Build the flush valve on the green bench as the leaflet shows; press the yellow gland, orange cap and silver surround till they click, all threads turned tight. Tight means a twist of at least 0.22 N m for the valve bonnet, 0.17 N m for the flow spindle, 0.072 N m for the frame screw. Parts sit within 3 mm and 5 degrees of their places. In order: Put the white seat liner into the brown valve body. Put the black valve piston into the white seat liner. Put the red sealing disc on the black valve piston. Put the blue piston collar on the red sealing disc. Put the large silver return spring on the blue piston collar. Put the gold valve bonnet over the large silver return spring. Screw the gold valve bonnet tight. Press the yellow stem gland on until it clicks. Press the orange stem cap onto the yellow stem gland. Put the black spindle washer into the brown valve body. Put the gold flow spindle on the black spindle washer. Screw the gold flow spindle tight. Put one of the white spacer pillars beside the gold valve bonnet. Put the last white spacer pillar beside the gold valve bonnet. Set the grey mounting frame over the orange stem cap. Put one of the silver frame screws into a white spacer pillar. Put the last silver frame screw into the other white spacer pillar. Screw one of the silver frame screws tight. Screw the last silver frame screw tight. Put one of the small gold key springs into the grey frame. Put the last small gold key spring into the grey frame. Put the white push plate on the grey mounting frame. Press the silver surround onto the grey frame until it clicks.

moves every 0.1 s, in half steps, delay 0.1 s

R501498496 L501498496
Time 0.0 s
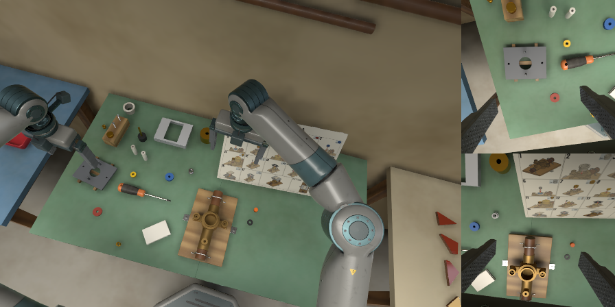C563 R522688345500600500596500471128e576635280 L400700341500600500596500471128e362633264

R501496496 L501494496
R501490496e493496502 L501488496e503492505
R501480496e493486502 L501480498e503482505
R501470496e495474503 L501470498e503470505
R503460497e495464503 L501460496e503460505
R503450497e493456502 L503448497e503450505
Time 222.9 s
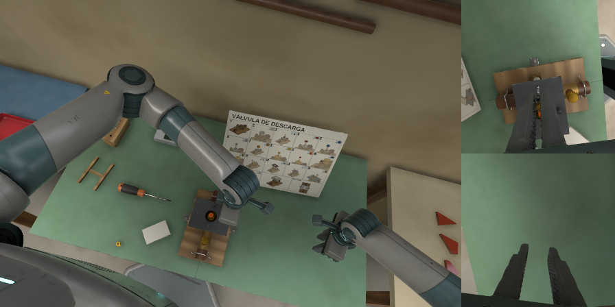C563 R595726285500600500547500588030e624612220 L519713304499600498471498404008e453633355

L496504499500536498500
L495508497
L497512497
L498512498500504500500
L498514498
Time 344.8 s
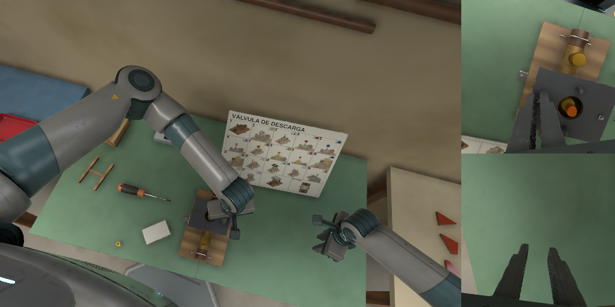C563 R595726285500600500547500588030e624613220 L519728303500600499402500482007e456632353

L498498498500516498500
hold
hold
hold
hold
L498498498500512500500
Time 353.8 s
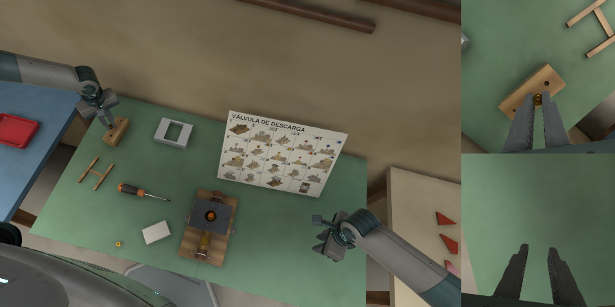C563 R595726285500600500547500588030e624613220 L407740393500600501422500437013e352619355

L615472410500508500500e556494530
L615474410500508500500e561496531
L614474408500508500500e567500532
L614476408500508498500e571504531
L615474410500508498500
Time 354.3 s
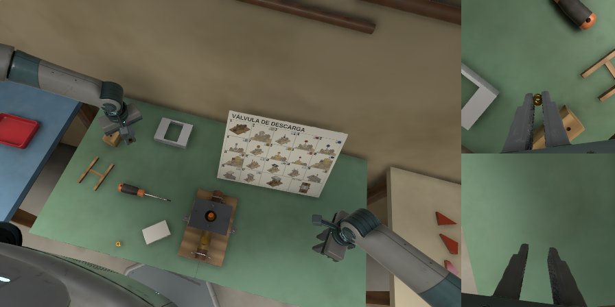C563 R595726285500600500547500588030e624613220 L430735375499600501419500442013e361618360

L615474410498508498500
L615474410498508500500
L615474410498508500500
L612474409500508500500e613510525
L615474410500508500500e618510522
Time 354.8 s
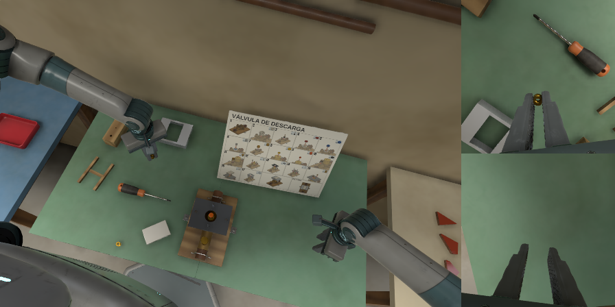C563 R595726285500600500547500588030e624613220 L454730358500600500416500446013e378620366

L614474408500508498500e625508517
L613474411500508498500
L612474409500508498500
L613474411500508500500
L613474411500508500500
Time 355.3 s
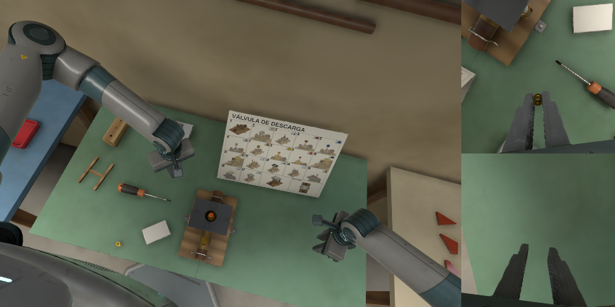C563 R595726285500600500547500588030e624613220 L477725340500600500413500451013e403621369

L613474410500508500500
L613474410500508498500
L611474411500508498500e633506472
L602478417500508498500e626502467
L581492434
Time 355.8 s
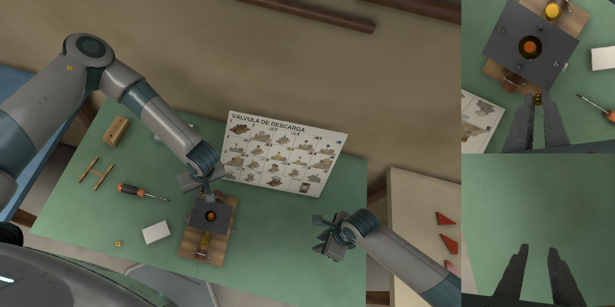C563 R595726285500600500547500588030e624613220 L499720322500600500410500456013e430624366

L555508454500504498500
L527512475
hold
L501502496
hold
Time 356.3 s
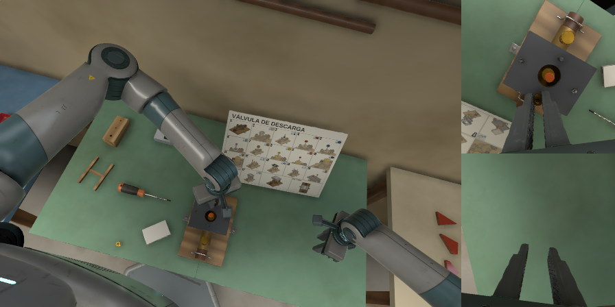C563 R595726285500600500547500588030e624613220 L509721315500600500409500458013e443625361

hold
hold
hold
L494498501
L491498504500500502500
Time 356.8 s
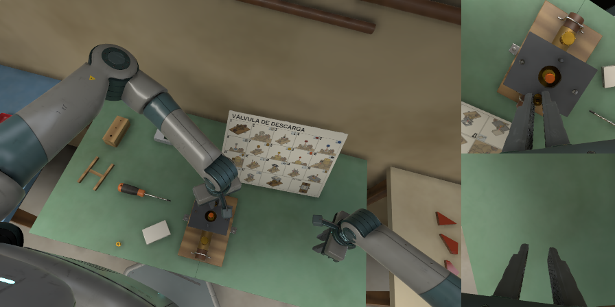C563 R595726285500600500547500588030e624613220 L509721315500600500409500458013e443626361

L491502504
L492506502500502500500
L496506499500514500500
L498506498500526500500
L498502498500536500500
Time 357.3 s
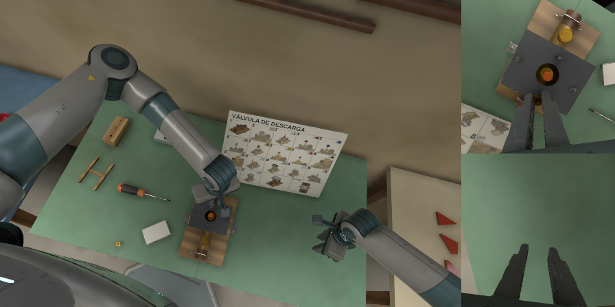C563 R595726285500600500547500588030e624613220 L508722315500600500408500461013e443626361

L500502498500542500500
L500500498500544500500
L500502500500544500500
L498502500500544500500
L498502500500544500500
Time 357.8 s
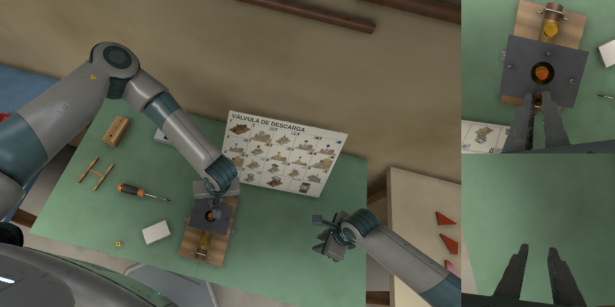C563 R595726285500600500547500588030e624613220 L508723316499600500401499489013e444624361

L498500500500544498500
L498500498500542498500
L498504498500530500500
L498508498
L498512500
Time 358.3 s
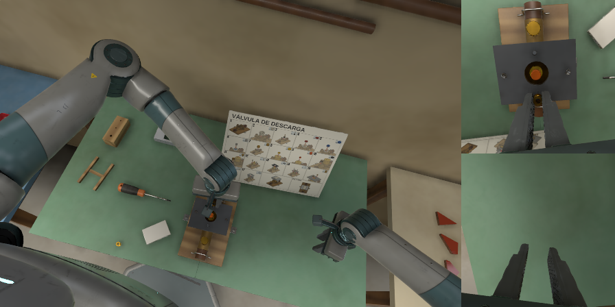C563 R595726285500600500547500588030e624613220 L508723315500600500401500516013e445622361

L498514500
L498512500
L498510500502500498500
L498510500
L498512500
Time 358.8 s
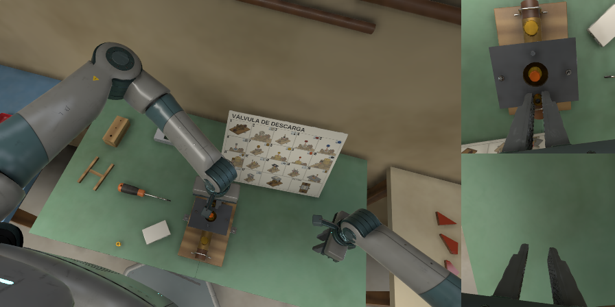C563 R595726285500600500547500588030e624613220 L508726315499600500402500518013e446624361

hold
hold
hold
hold
L498498500500500500510
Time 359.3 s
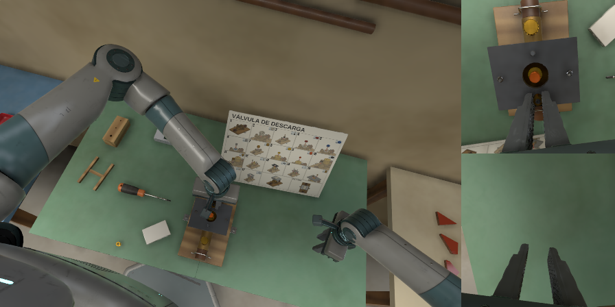C563 R595726285500600500547500588030e624613220 L508727315500600500402500518013e445625361

hold
hold
hold
L497494497
L497474497
L491452496e501462506
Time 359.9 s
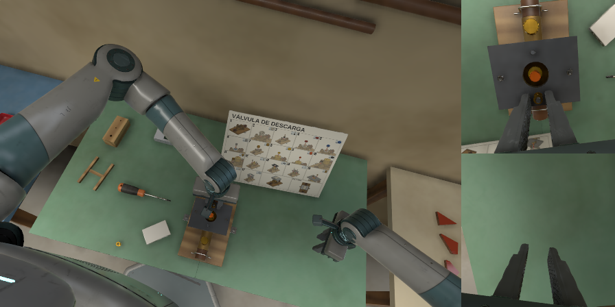C563 R595726285500600500547500588030e624613220 L508727316500600500402500518023e445625361

L464444488
L431452475
L399484462
L381512455
L370534452
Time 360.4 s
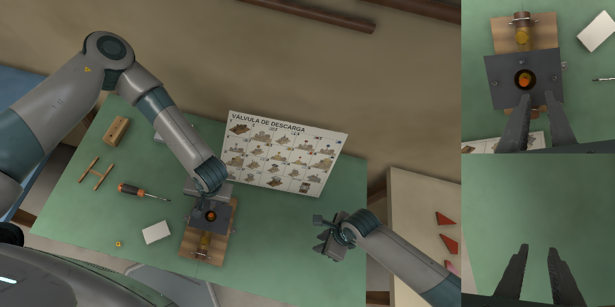C563 R595726285500600500547500588030e624613220 L500719313500600500402500518023e441619363

L368544450
L365548449
L367548448500500500511
L367548448
L368548450
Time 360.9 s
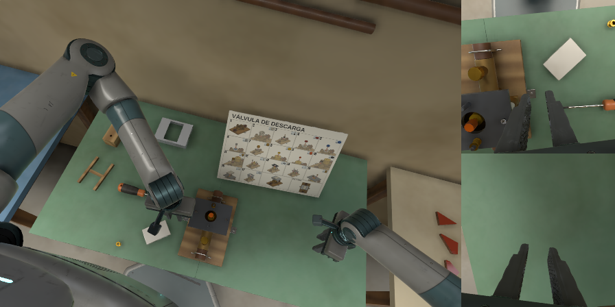C563 R595726285500600500547500588030e624613220 L475728304500600500402500518035e426629366

L368548450e385594481
L368548450e350618463
L365548449e317630444
L366548451e306618425
L374550453e312598416
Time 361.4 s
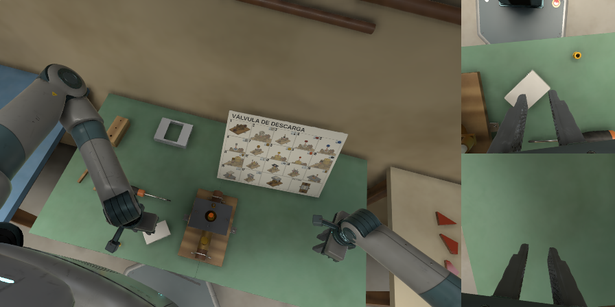C563 R595726285500600500547500588030e624613220 L449738294500600500402500518034e402649361

L388554458e337572416
L417558470e382548433
L447558481e422532448
L473542492e457520467
hold
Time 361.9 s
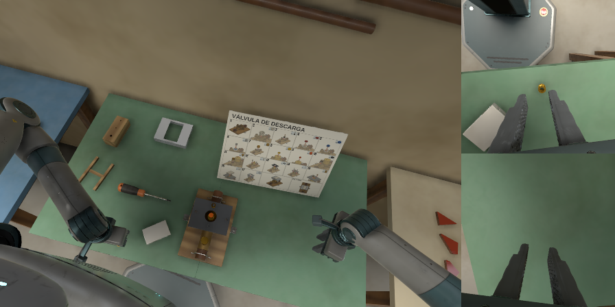C563 R594726285500600500547500588030e624613220 L429749287500600500402500518034e372663347

hold
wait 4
L498500498
hold
hold
L498518498
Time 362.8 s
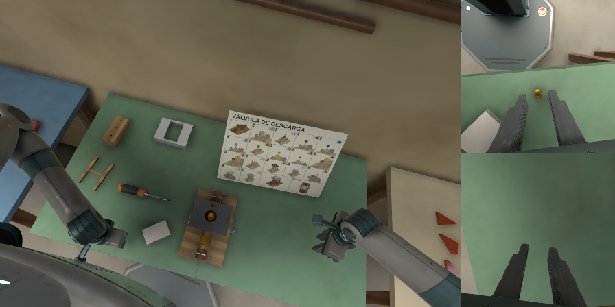C563 R595726285500600500547500588030e624613220 L428752287500600500402500518034e369665344

L498534498
L498542498
L498540498
L498526500
hold
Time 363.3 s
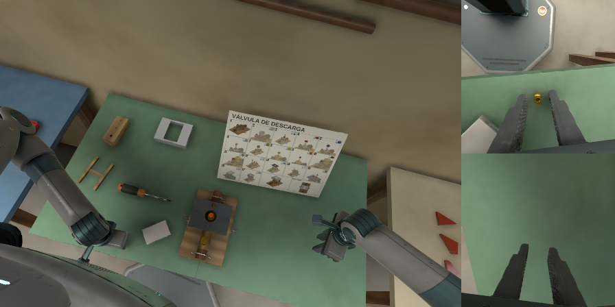C563 R595726285500600500547500588030e624613220 L428758287500600500402500518034e369667343

hold
hold
L498500498500500500466
hold
hold
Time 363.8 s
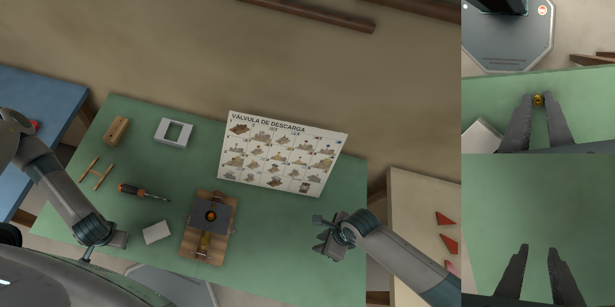C563 R595726285500600500547500588030e624613220 L428759287500600500402500518012e369667343

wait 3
L502476500
L511452502
L538430506
L568420511
L595422513
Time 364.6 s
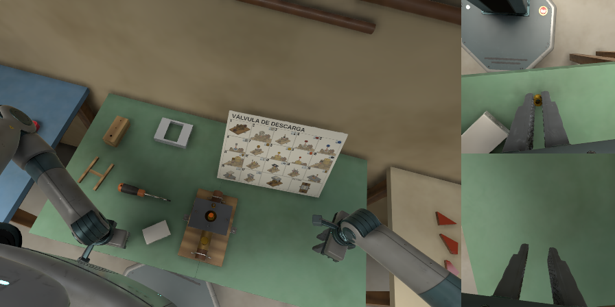C563 R595726285500600500547500588030e624613220 L429753287500600500402500518012e371666344

L613428517
L623434517
L625438518
L625438516
L625438516
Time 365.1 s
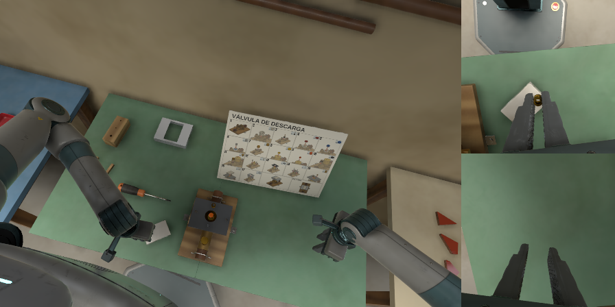C563 R595726285500600500547500588030e624613220 L451739291500600500402500518012e393665351

L625436518
L627436518
L627436518
L627438518
L625438518
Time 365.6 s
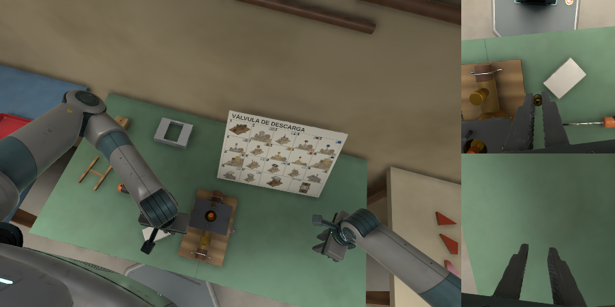C563 R595726285500600500547500588030e624613220 L477727294500600500402500518012e419659355

L621440517
L606458515
L587480511
L557508507
L532526505
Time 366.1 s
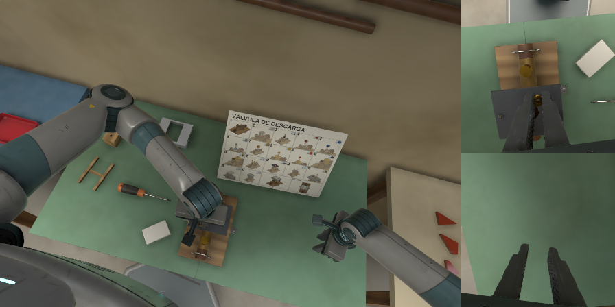C563 R595726285500600500547500588030e624613220 L500718298499600500402499518012e438651354

L513526501
hold
hold
hold
hold
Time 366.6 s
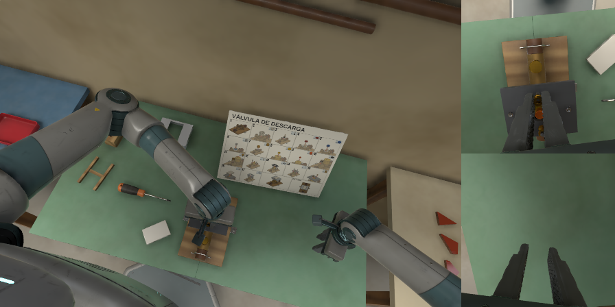C563 R595726285500600500547500588030e624613220 L505722298500600500402500518012e440652353

hold
L498502500
L496504501500498500500
L496506501500486500500
L496504499500474500500
L498502498500464500500
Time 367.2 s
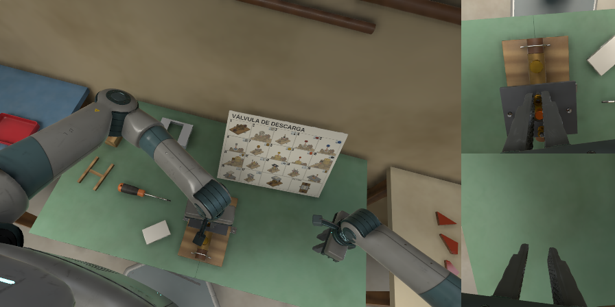C563 R595726285500600500547500588030e624613220 L505722298500600500401500514012e440653353

L497502497500458500500
L498502498500456500500
L498502500502456500500
L498500500502456500500
L498502500502456500500
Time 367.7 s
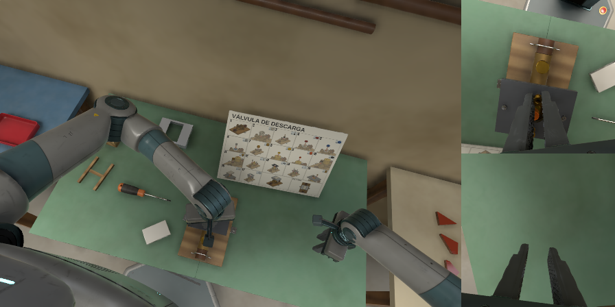C563 R595726285500600500547500588030e624613220 L505723298500600500401500486012e438657351

L496502501500456500500
L496502499500458500500
L498504498500470500500
L498508498
L500510498
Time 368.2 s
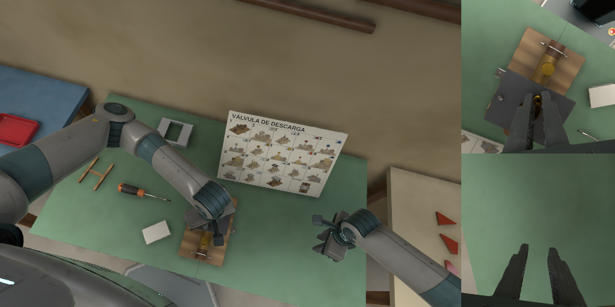C563 R595726285500600500547500588030e624613220 L504724299500600500409500460012e437661349

L498512498
L498512498
L498512498
L498512498
L498510498
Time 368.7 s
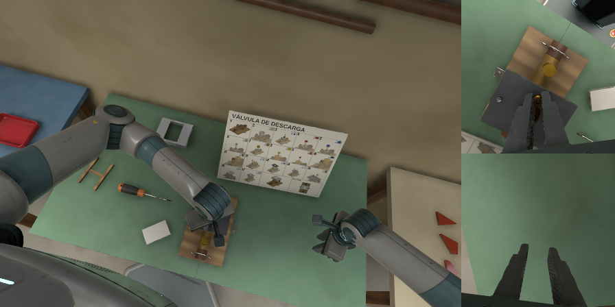C563 R595726285500600500547500588030e624613220 L505726298500600500409500458012e436663348

hold
L498502498
hold
hold
L498500498500500500511
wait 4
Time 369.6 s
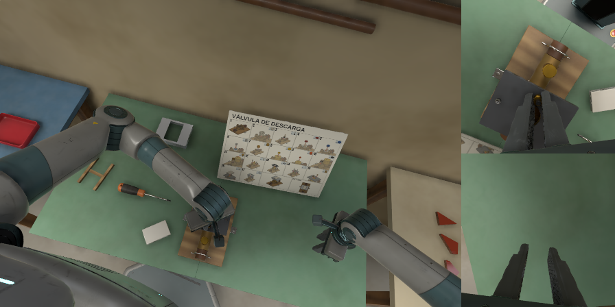C563 R595726285500600500547500588030e624613220 L505728298499600500409500458012e436664348

hold
L498484498
L496458499
L487446499500508498500
L471454498500524500500
